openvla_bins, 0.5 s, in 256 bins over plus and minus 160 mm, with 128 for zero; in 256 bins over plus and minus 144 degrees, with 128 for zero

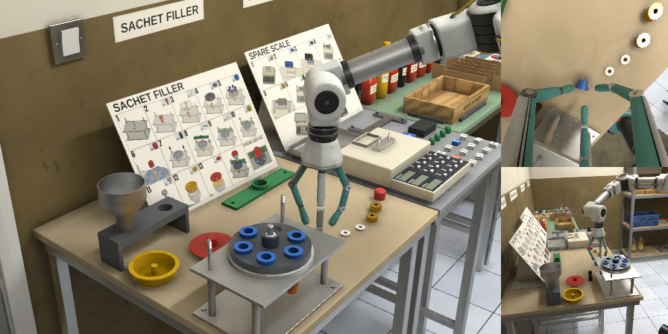R 146 122 1389, 1 90 44, 82 25 -52, 48, tips 0 -30 199, 27 16 200, -26 15 200. Base. Camera 776, -1 -90 -44

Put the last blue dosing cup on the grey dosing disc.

126 131 131 128 134 131 70 128 128 128 128 128 128 128 128 128 128 128 128
